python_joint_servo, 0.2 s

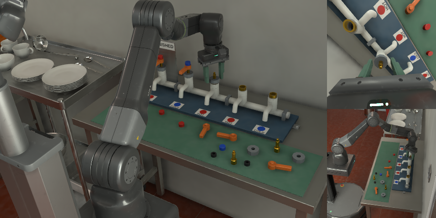R joints -11 58 48 0 74 135, 732 61 113, 0 0 -100, -83 56 0, 52. Torso joints 452. Base. Camera -482 -611 894, 66 51 -55, 56 -82 -9
arm.servo_j([-0.188, 1.004, 0.836, -0.005, 1.300, 2.353])
arm.gripper.move(0.052)
torso.move(0.452)
base.move(0.000, 0.000, 0.000)

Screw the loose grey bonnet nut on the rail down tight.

arm.servo_j([-0.186, 1.003, 0.838, 0.001, 1.299, 1.823])
